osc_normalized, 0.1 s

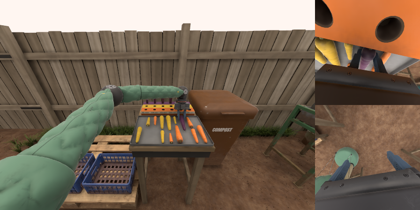R 426 -606 294, 0 0 -100, 0 -100 0, 110. L 859 -23 22, -35 -7 -93, 21 -98 0, 34. Base. Head 12 27. Camera 149 15 499, 87 19 -46, 21 -98 -1

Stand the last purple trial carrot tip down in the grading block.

[0.000, 0.000, 0.000, 0.000, 0.000, 0.000, -1.00, 0.010, -0.002, 0.041, 0.006, -0.019, 0.000, 0.46, 0.000, 0.000, 0.000, 0.000, 0.000]
